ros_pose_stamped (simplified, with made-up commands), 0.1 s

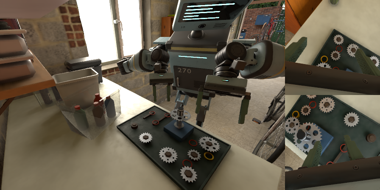R 540 -32 172, 49 29 -83, 50 -86 0, 51. L 631 201 223, 68 4 -74, 5 -100 0, 110. Base. Camera 1036 188 480, -74 -49 -46, -53 85 -5
right_pose: {position: {x: 0.5397, y: -0.0318, z: 0.1720}, orientation: {x: -0.922, y: -0.249, z: -0.285, w: 0.079}}
right_gripper: {position: 0.0513}
left_pose: {position: {x: 0.6305, y: 0.2013, z: 0.2232}, orientation: {x: -0.932, y: -0.023, z: -0.363, w: 0.011}}
left_gripper: {position: 0.1100}
base: {forward: 0.0000, left: 0.0000, turn_left: 0.000}

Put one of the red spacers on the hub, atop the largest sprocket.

right_pose: {position: {x: 0.5404, y: -0.0509, z: 0.1231}, orientation: {x: -0.921, y: -0.254, z: -0.283, w: 0.080}}
left_pose: {position: {x: 0.6304, y: 0.2016, z: 0.2232}, orientation: {x: -0.932, y: -0.023, z: -0.362, w: 0.011}}
base: {forward: 0.0000, left: 0.0001, turn_left: 0.000}
